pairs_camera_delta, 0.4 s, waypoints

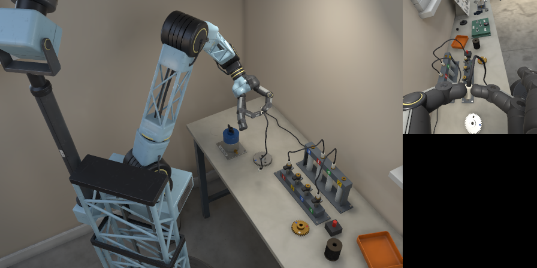R 249 -83 1684, 52 85 -3, -85 52 -8, 5, tips 0 -17 157, 30 95 176, 0 11 159, -30 99 175. Base. Camera 1523, -7 -71 -70

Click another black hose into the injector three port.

position x=+46 y=+119 z=-87 rotation rx=-6.8 ry=+8.7 rz=-5.3 grip=-5 thumb thumb_x=+0 thumb_y=+15 thumb_z=-9 index index_x=+0 index_y=+0 index_z=+0 middle middle_x=+0 middle_y=-25 middle_z=-17 ring ring_x=+0 ring_y=+0 ring_z=+0 | base forward=+0 left=+0 turn_left=+0.0
